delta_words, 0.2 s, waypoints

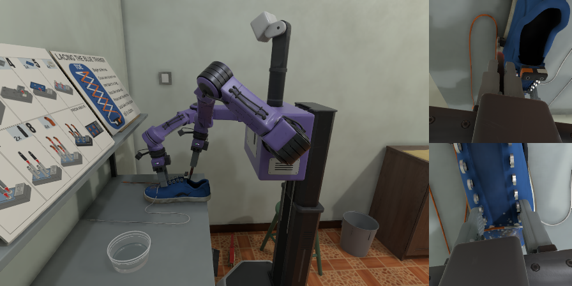R -212 484 911, 17 98 1, 7 -1 -100, 47. L -87 423 975, -21 97 -7, -6 -8 -99, 9. Base. Camera 567, 1 31 95, 100 -2 0

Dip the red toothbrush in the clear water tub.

R right 1 down 5 away 1 ccw 1 close 10 L left 3 near 3 tipnear 1 tipleft 1 close 9 B500500500
